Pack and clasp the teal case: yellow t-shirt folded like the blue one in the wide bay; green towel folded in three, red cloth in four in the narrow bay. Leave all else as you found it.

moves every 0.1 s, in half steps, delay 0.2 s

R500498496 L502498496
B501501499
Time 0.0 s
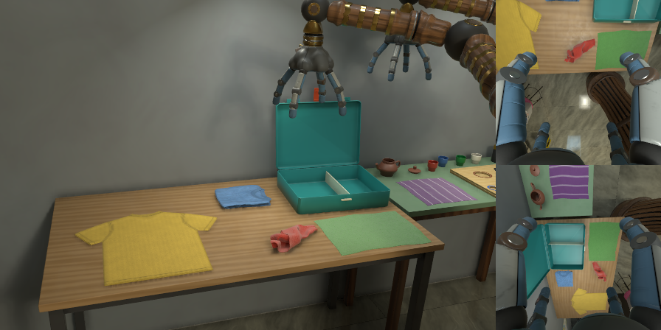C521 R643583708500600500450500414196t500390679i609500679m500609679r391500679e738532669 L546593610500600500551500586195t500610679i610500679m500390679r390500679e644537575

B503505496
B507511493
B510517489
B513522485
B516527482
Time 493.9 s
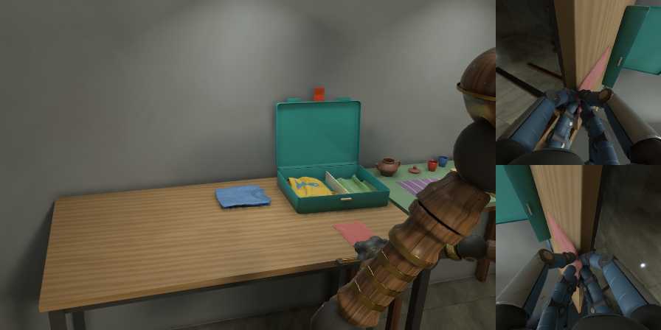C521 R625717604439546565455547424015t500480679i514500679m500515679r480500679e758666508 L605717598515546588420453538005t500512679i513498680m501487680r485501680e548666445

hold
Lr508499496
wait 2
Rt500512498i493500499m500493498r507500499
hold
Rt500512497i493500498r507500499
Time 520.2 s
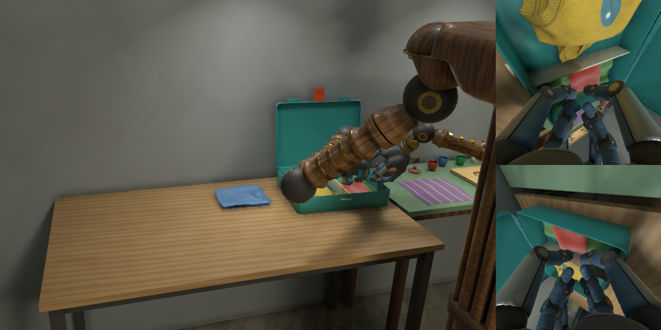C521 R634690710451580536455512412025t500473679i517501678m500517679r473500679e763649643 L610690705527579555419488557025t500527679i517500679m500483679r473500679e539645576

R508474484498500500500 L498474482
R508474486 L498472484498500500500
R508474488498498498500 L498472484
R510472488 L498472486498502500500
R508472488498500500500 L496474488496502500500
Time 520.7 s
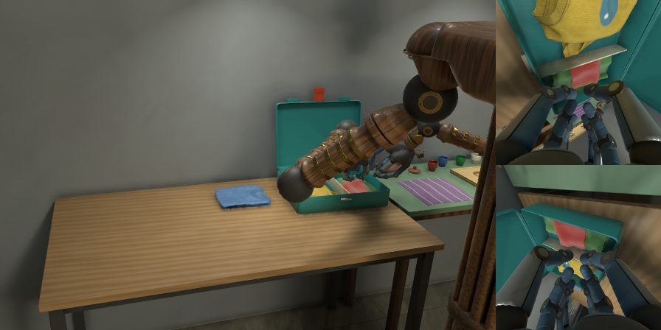C521 R636684707451580535455511412025t500473679i517501678m500517679r473500679e765647644 L610684700527580553418489557025t500527679i517500679m500483679r473500679e536643575

R508474492 L496476488
R506478494498500500500 L498478490
R506482494 L498482494
R504486496 L498486496
hold
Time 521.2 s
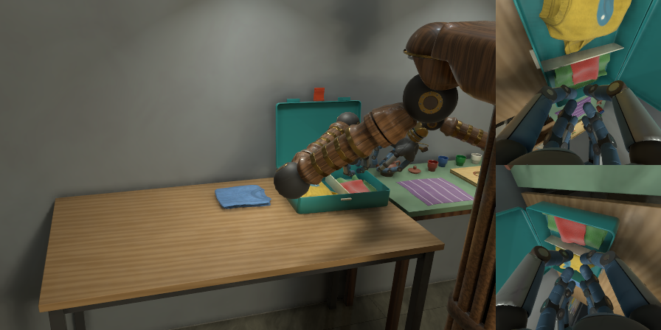C521 R638677705452581533455509411025t500473679i517501678m500517679r473500679e767645645 L609677697527581552419491558025t500527679i517500679m500483679r473500679e534641575

L500496498
hold
hold
R502498496 Lt500492500i503500500m500493500r507500500
hold
Lt500494500m500490502r506500500
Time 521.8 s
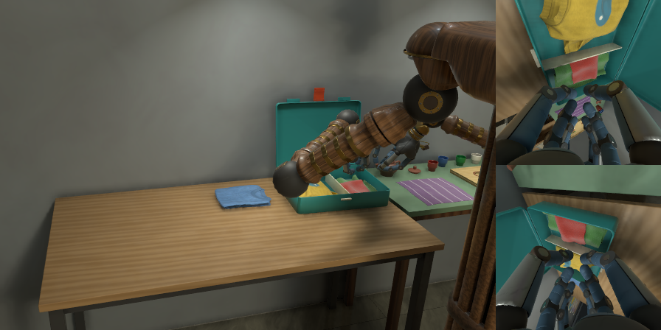C521 R639676705452581533455509411025t500473679i517501678m500517679r473500679e767645645 L609676697527581552419491558024t500526679i518500678m500482679r474500679e534640575

Lm500483506
Lm500483506
Lm500483505
Lm500483504
Lm500482503
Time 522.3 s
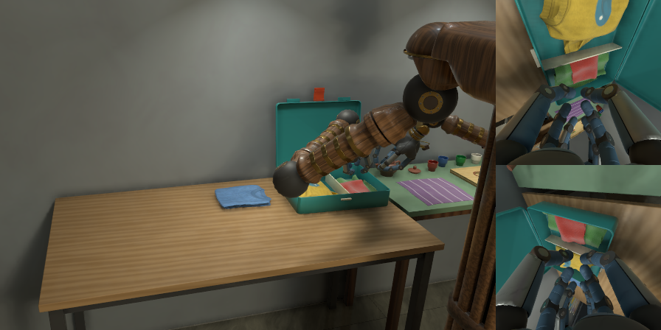C521 R639676705452581533455509411025t500473679i517501678m500517679r473500679e767645645 L609676697527581552419491558040t500520679i520500679m500460685r480500679e534640575

Lm500482502
Lm500482501
Lm500482500
Lm500482500
Lm500482499
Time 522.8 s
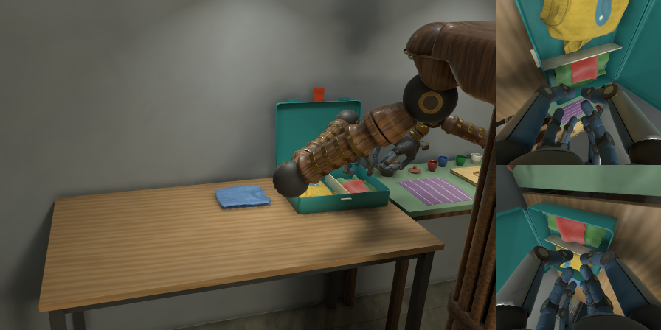C521 R639676705452581533455509411025t500473679i517501678m500517679r473500679e767645645 L609676697527581552419491558067t500520679i520500679m500433688r480500679e534640575

R502498498 L500498500m500483498
R504496500 L498498504500502502500m500487497
R506494500502498498500 L498500508500502504500m500488497
R506492500504498498500 L498500510500502506500m500488497
R508490500504498498500 L498500510502504506500m500488496
